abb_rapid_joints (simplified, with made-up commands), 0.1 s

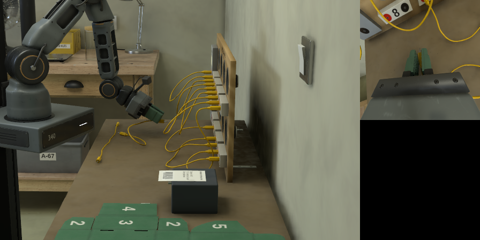R joints -56 36 137 -137 54 1, 375 287 75, 83 24 -51, 22 -97 -10, 11. Torso joints 504. Base. Camera 1282 -1488 568, -41 88 -25, 91 42 1
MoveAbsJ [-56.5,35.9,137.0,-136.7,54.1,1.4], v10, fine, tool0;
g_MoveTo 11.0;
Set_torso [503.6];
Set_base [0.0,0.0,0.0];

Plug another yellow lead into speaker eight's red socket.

MoveAbsJ [-58.2,38.9,130.2,-143.3,51.0,0.6], v400, fine, tool0;
g_MoveTo 0.0;
Set_base [0.1,0.0,0.0];
